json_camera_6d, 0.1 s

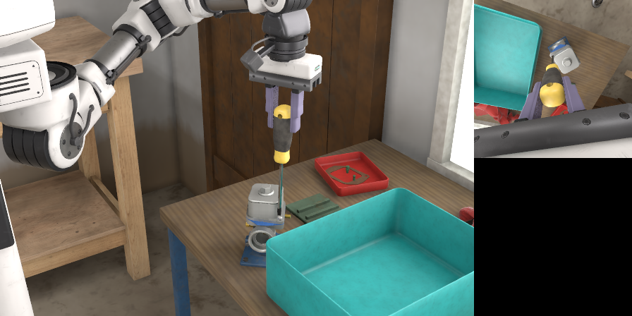R 80 -62 1111, 1 88 47, -87 -22 44, 31. Base. Camera 758, -3 -88 -47
{"arm": {"position": [0.080, -0.062, 1.111], "rotation": [-0.487, 0.414, -0.769, -0.873, -0.219, 0.436], "gripper": 0.031}, "base": [0.000, 0.000, 0.000]}

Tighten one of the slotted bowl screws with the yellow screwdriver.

{"arm": {"position": [0.079, -0.069, 1.107], "rotation": [-0.329, 0.443, -0.834, -0.944, -0.143, 0.296], "gripper": 0.000}, "base": [0.000, 0.000, 0.000]}
